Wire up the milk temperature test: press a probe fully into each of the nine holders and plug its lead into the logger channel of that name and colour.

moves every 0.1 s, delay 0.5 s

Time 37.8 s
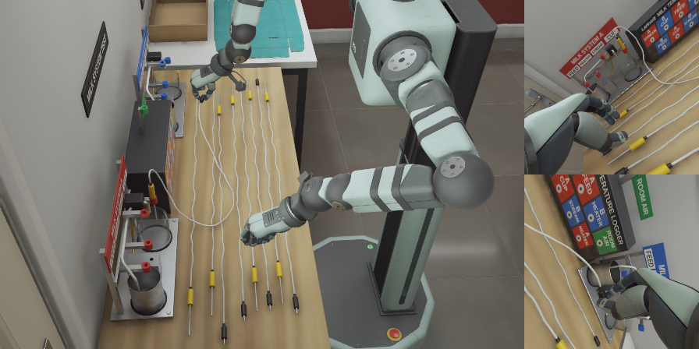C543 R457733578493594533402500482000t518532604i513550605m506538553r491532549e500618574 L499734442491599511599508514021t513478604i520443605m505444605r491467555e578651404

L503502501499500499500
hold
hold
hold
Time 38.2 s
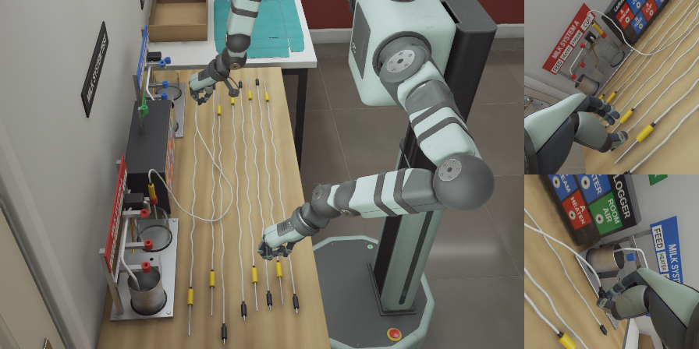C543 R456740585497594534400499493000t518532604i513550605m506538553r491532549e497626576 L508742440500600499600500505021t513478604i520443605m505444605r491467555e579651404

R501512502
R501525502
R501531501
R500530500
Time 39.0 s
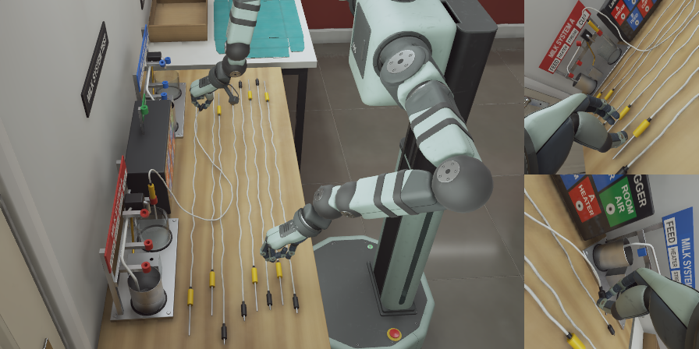C543 R456748586497594534400499493000t518532604i513550605m506538553r491532549e495633576 L509743440502600497600499505021t513478604i520443605m505444605r491467555e578652404

hold
L501500501
Rt500506498i501493498
R501500501t500502499i500498499
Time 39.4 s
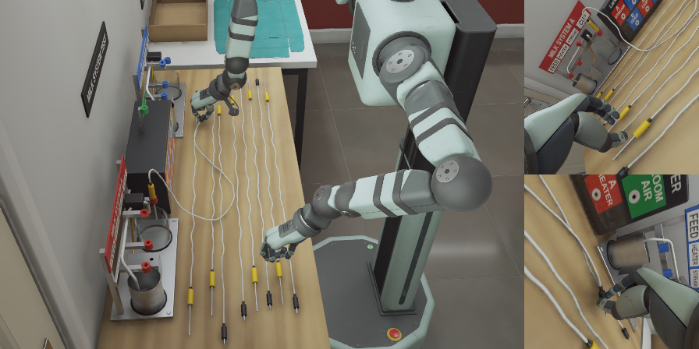C543 R456757586497594534400499493000t518532604i513550605m506538553r491532549e493642575 L509743440502600497600499505021t513478604i520443605m505444605r491467555e578652404

Rt500499500i500501500
R501500501
Rt500499500i500501500
Rt500499500i500501500
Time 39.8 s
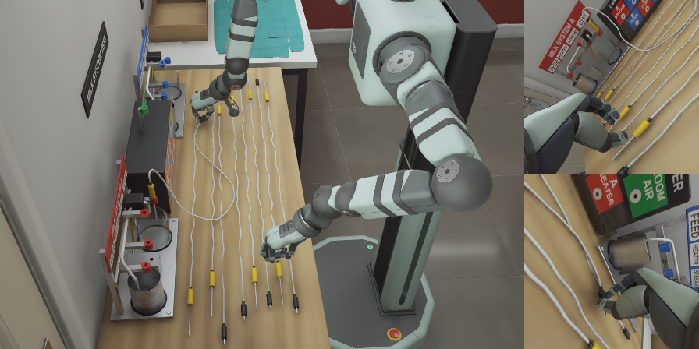C543 R456757586497594534400499493000t518532604i513550605m506538553r491532549e493643575 L509743440502600497600499505021t513478604i520443605m505444605r491467555e578652404

Rt500497500i500503500
Rt499494500i500504500m500499502r500500502
Rt497494501m500498504r500501504
Rt496495501m500498506r500501505
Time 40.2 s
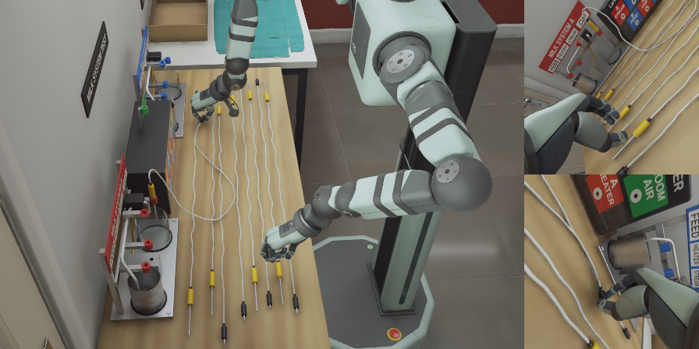C543 R456757586497594534400499493002t518530604i513552606m506538553r491532549e493643575 L509743440502600497600499505021t513478604i520443605m505444605r491467555e578652404

Rt496497500m500499506
Rm500500503r500501503
Rm500500502
Rm500500502
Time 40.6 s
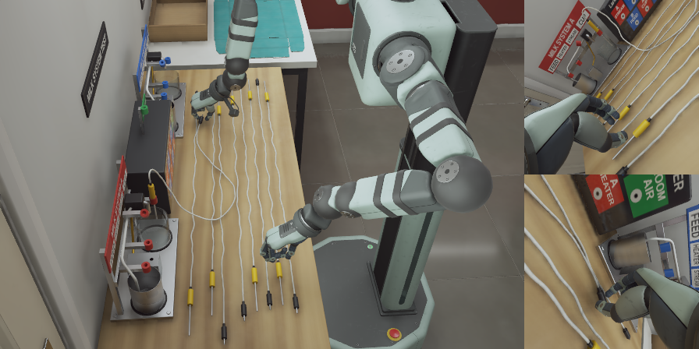C543 R456757586497594534400499493007t517527604i513555606m506537554r491532550e493643575 L509743440502600497600499505021t513478604i520443605m505444605r491467555e578652404

hold
hold
R501498501m499501501
R501488501
R501476501
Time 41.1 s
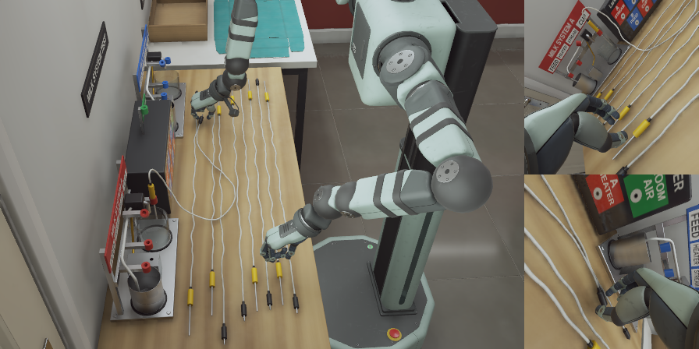C543 R456757586497594534400499493010t513523604i513557606m506536560r491534555e493643575 L509743440502600497600499505021t513478604i520443605m505444605r491467555e578652404

R501468501
R501467501
R501475501
R501484501 L501499501
R501493500
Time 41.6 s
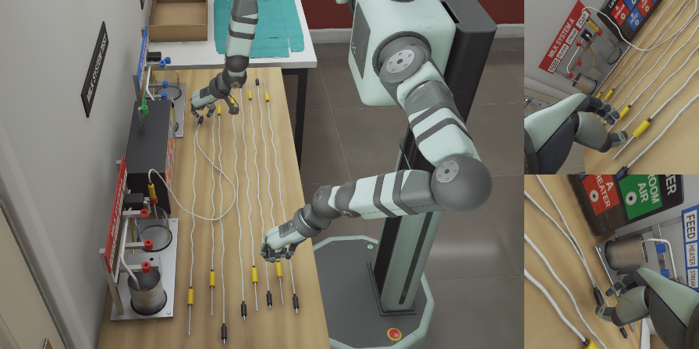C543 R456754586497594534400499493011t513523604i513557606m505536562r491534555e493641575 L509743440502600497600499505021t513478604i520443605m505444605r491467555e578652404

hold
hold
hold
R499513500500504500500
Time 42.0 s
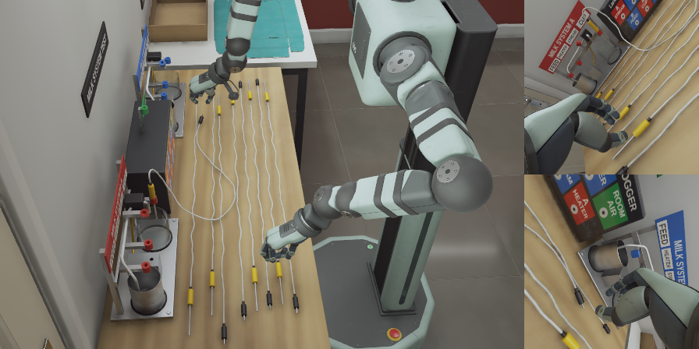C543 R456742586497594534400499493011t513523604i513557606m505536562r491534555e496629576 L509743440502600497600499505021t513478604i520443605m505444605r491467555e578652404

R497526500500508500500
R496534499500509500500
R496534499500508500500
R498527499500506500500
R500516500
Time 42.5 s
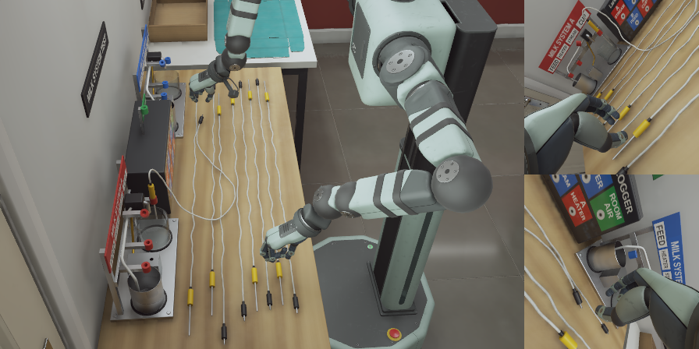C543 R456741586497594534400499493011t513523604i513557606m505536562r491534555e496628576 L509743440502600497600499505021t513478604i520443605m505444605r491467555e578652404

R501507501
hold
hold
hold
